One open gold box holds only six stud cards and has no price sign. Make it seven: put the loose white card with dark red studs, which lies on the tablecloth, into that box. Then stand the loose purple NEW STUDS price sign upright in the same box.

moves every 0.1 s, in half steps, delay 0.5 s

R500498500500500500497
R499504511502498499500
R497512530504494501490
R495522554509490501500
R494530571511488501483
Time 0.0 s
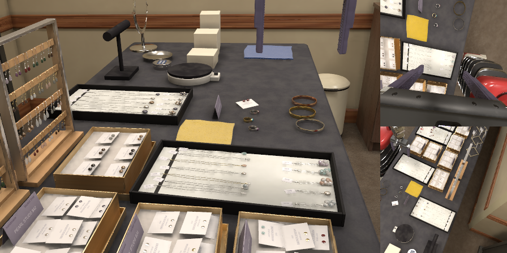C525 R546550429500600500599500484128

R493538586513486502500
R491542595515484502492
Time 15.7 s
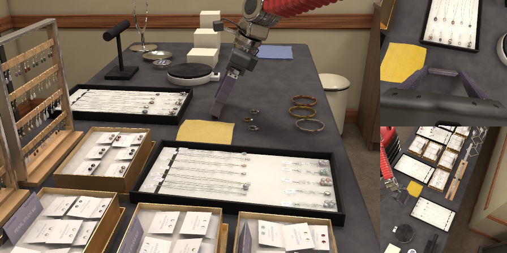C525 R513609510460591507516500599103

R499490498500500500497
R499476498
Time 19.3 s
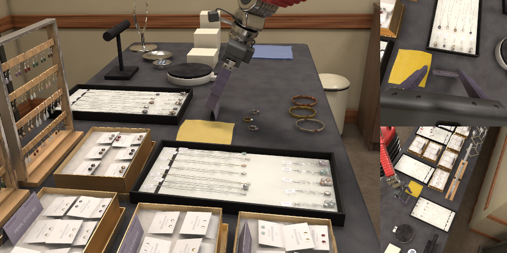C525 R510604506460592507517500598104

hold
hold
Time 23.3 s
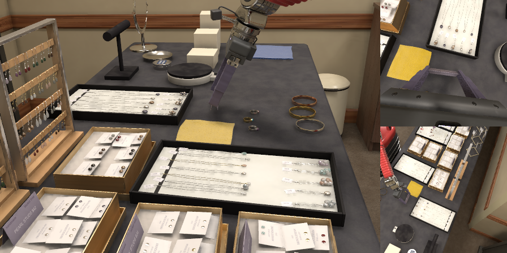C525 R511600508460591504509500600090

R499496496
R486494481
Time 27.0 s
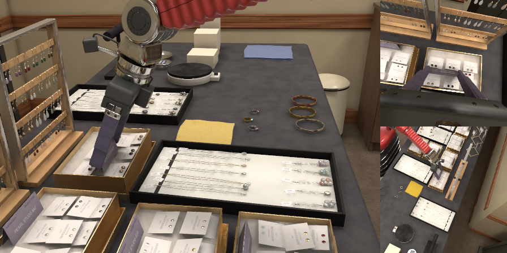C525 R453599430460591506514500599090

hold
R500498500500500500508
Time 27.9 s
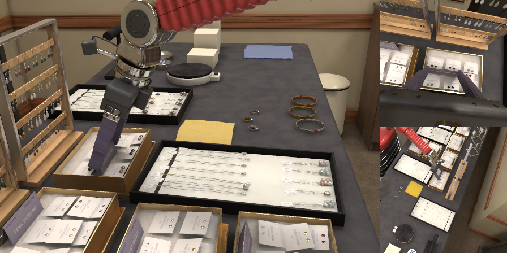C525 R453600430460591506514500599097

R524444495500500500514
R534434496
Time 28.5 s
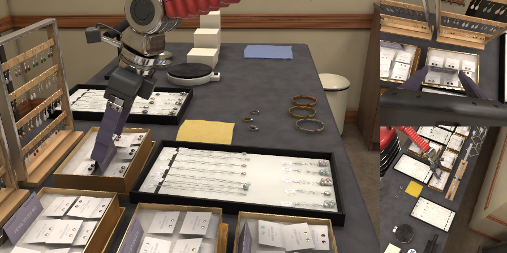C525 R456593430459591506514500599098

R524470497
R514484498
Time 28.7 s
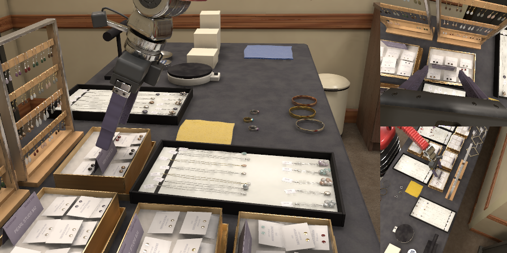C525 R460586429459591506514500599098

R506494498500500500500
hold
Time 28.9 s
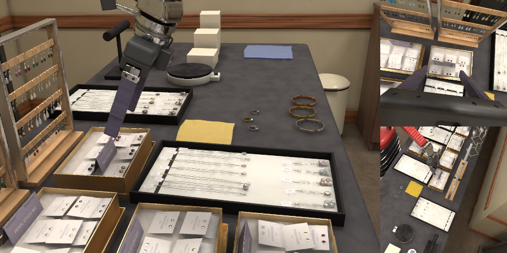C525 R464580428460591506514500599108

hold
hold
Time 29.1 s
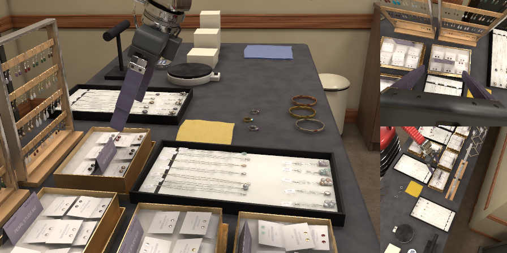C525 R468576428460591506514500599126

hold
hold
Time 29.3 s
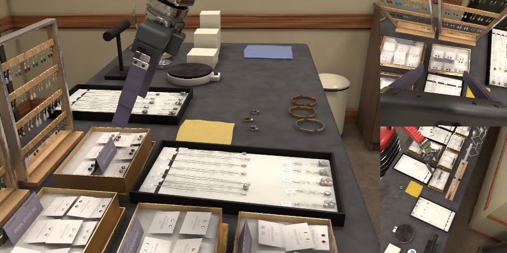C525 R469575428460591506514500599128

hold
hold
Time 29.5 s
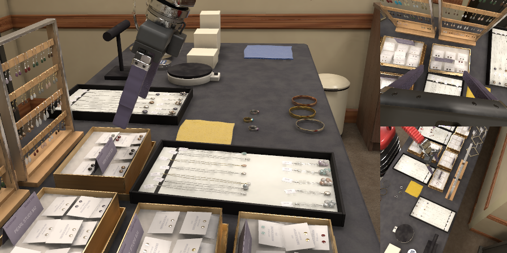C525 R469575428460591506514500599128

hold
hold
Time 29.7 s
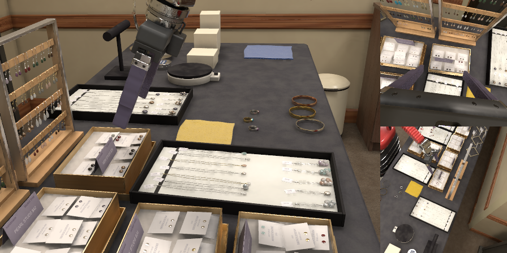C525 R469575428460591506514500599128

hold
hold
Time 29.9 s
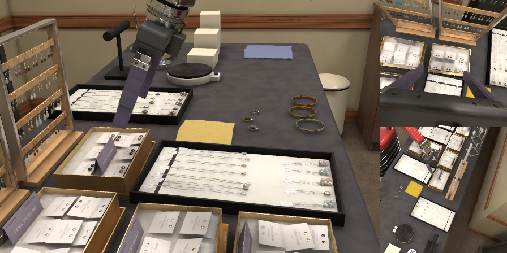C525 R469575428460591506514500599128

hold
hold
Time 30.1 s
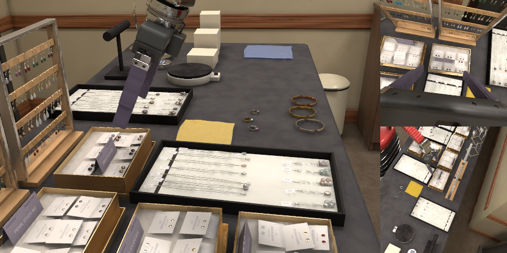C525 R469575428460591506514500599128

done
